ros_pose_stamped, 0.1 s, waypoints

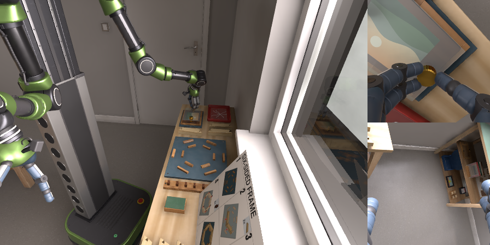R 347 -473 317, 53 -50 -68, 8 -77 63, 126, tips 0 -75 146, 12 74 147, -12 74 147. L 355 577 59, 1 -2 -100, -80 60 -2, 14, tips 0 16 144, 12 -15 145, -12 -16 145. Base. Camera 806 -596 722, -34 77 -53, 91 41 0
right_pose: {position: {x: 0.3466, y: -0.4730, z: 0.3168}, orientation: {x: 0.908, y: 0.130, z: 0.248, w: 0.313}}
right_gripper: {position: 0.1261}
right_thumb: {thumb_x: 0.0000, thumb_y: -0.0749, thumb_z: 0.1456}
right_index: {index_x: 0.0115, index_y: 0.0737, index_z: 0.1467}
right_middle: {middle_x: -0.0115, middle_y: 0.0737, middle_z: 0.1467}
left_pose: {position: {x: 0.3550, y: 0.5766, z: 0.0589}, orientation: {x: 0.446, y: -0.895, z: 0.012, w: 0.002}}
left_gripper: {position: 0.0142}
left_thumb: {thumb_x: 0.0000, thumb_y: 0.0159, thumb_z: 0.1439}
left_index: {index_x: 0.0115, index_y: -0.0151, index_z: 0.1451}
left_middle: {middle_x: -0.0115, middle_y: -0.0158, middle_z: 0.1452}
base: {forward: 0.0000, left: 0.0000, turn_left: 0.000}

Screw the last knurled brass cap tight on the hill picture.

right_pose: {position: {x: 0.3468, y: -0.4728, z: 0.3171}, orientation: {x: 0.909, y: 0.132, z: 0.248, w: 0.309}}
right_index: {index_x: 0.0115, index_y: 0.0736, index_z: 0.1468}
right_middle: {middle_x: -0.0115, middle_y: 0.0736, middle_z: 0.1468}
left_pose: {position: {x: 0.3554, y: 0.5773, z: 0.0593}, orientation: {x: 0.237, y: -0.971, z: 0.003, w: 0.001}}
left_gripper: {position: 0.0006}
left_thumb: {thumb_x: 0.0000, thumb_y: -0.0043, thumb_z: 0.1345}
left_index: {index_x: 0.0115, index_y: -0.0015, index_z: 0.1397}
left_middle: {middle_x: -0.0115, middle_y: -0.0012, middle_z: 0.1395}
base: {forward: -0.0001, left: 0.0002, turn_left: 0.000}
